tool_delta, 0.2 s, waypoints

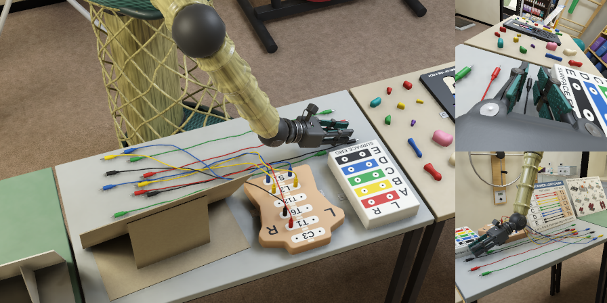R 297 1414 1336, 89 35 29, 31 0 -95, 20. Camera 1464, -2 74 67, 100 2 0

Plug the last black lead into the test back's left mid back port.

R497500504500500500500
